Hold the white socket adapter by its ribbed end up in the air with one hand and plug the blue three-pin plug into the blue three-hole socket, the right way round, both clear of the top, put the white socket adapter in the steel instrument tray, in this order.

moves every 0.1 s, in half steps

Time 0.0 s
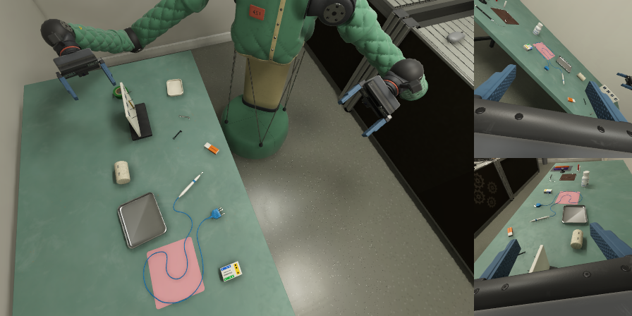C563 R395646387556534425423489437110e377704527 L591636355423522440437460566110e712699451

R501498502 L501498502
R501494502 L501494502
R501484502e500486496 L501484502e500484496
R501470502e500472496 L502470504e499470498
R502458504e500460496 L502458504e501458497
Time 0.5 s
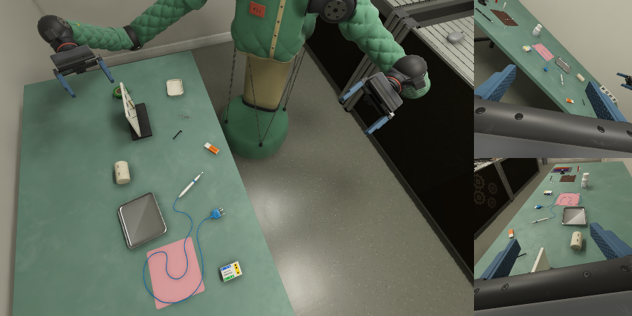C563 R395642387556534425423489437110e377701527 L591631355423522440437460566110e712696451

R502448504e497456493 L503450503e503452492
R501446502e496454491 L503448501e504450488
R501452502e497456493 L501452502e501454491
R501456502e500458496 L501456502e500454494
R501456502e500460496 L501458502e500456496
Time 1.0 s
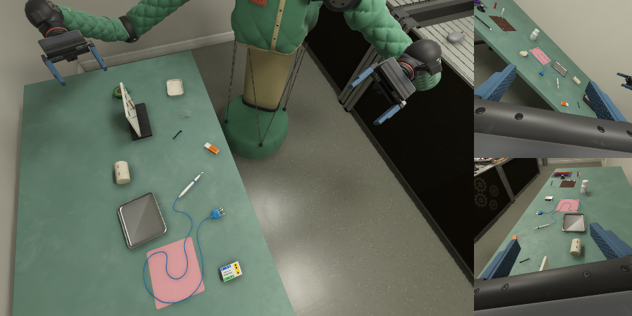C563 R395629387556534425423489437110e376689527 L591619355423522440437459566110e712684450

R501454502e500460494 L501456502e500456496
R501456502e500460496 L502456504e500456496
R501458502e500460496 L502456504e500456496
R502458504e500460496 L501458502e500456496
R502456504e500460496 L501458502e500456496
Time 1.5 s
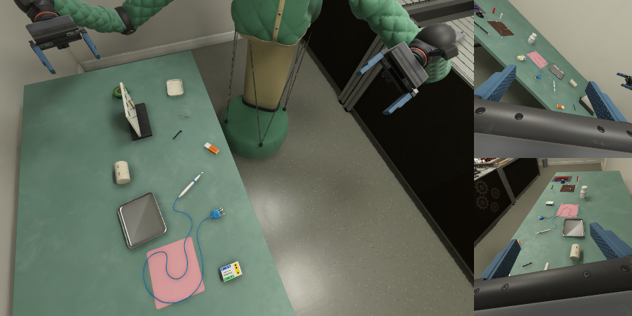C563 R395618387556534425423489437110e376678527 L591608355423522440437459566110e712673450

R501454502e500458494 L501456502e500454496
R501456502e500458494 L502456504e500454496
R501460502e502460495 L503460503e499456498
R502468504e506466498 L503468501e498464505
R503482503e504480498 L501482502e498478501
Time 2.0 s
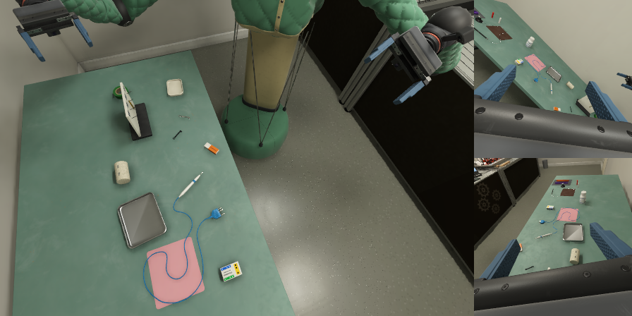C563 R395609387556534425423489437110e377667527 L591599355423522440437460566110e712662451

hold
hold
hold
hold
hold
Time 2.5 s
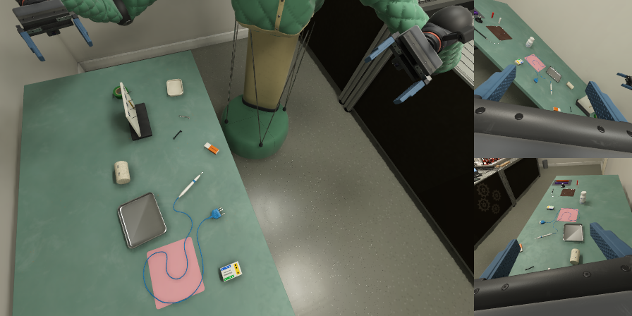C563 R395609387556534425423489437110e377666527 L591598355423522440437459566110e712661451

R510498494502494504465 L489508489500502496465
R524502484501486508500 L475522471501506491500
R535504470503478512500 L460536450499508487500
R545508462506472515500 L450546436500510485500
R546506464507472517500 L450544436502510484500e506430420
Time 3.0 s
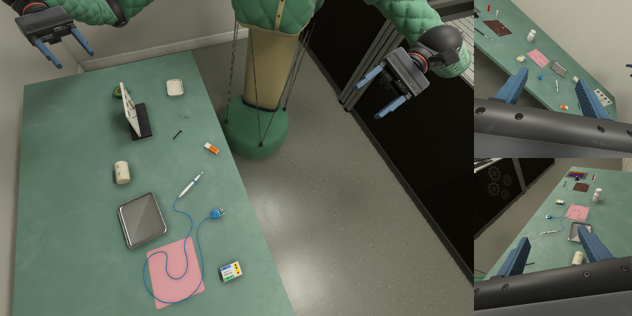C563 R403611380565543437437485424075e374662518 L581607343422530445437466570075e713652440

R542506470504472516500 L455540443500510485500e508422425
R539506473504474514500 L458540450500510485500e484466429
R541508472504474514500 L458540450500510485500e443532426
R542510470504474516500 L452544446500510485500e427552422
R544512465505472517500 L447550440500510485500
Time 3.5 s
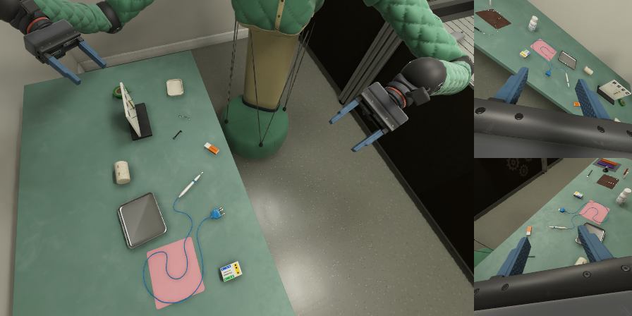C563 R414614371572554456460481410075e373657500 L568620327423541452440474575075e706649422

R547514461507470517500 L445554434501510482500
R547516461507468517500 L446556433501512482500
R547518463505468517500 L445556436499512483500
R546518464505468517500 L447556440500510485500
R547520463506468519500e520468412 L447560440501510482500
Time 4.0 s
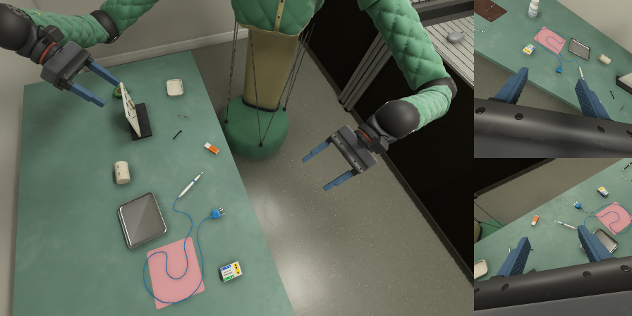C563 R425619360572566479488482402075e377651477 L555634311425553460444482581075e688655404

R547524461506468519500e505446424 L448562437501510482500
R545526462505468517500e498432434 L451562438499510483500
R541528463505470517500e501428435 L451562438500510485500
R542532461505470517500e506426430 L449564439500510485500
R545536457505468517500e518434423 L449566439499510483500
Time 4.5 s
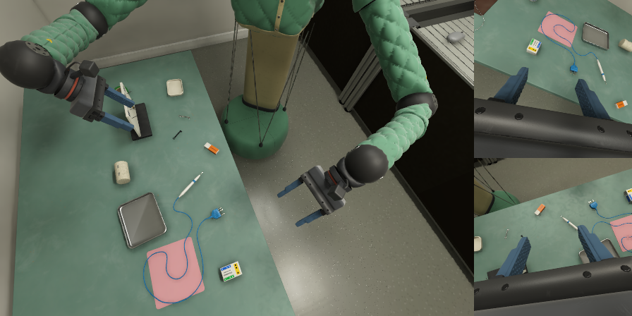C563 R438629348561579506523490403075e377634461 L539654291431565469451490586075e669659390

R546540455505468517500e526436418 L452566442499510483500
R549548451505468517500e534432415 L453568439500510485500
R552552448505472517500e542436413 L453570439500508485500
R554554447502478514500e552456416 L454568441499508483500
R554558447500484511500e561488423 L453568444499510483500
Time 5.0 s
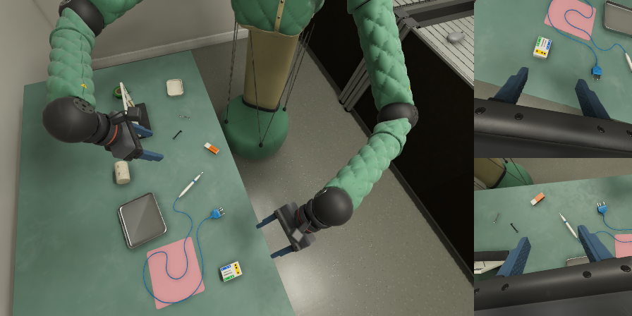C563 R452643333545586524548499412075e385618441 L526674274439575475459496591075e648659379

R552560448500492504500 L453566444500510485500
R554564447 L454566446500508485500
R554566447 L462552455499506487500
R553566450 L474534469499504492500
R555568449 L488516486
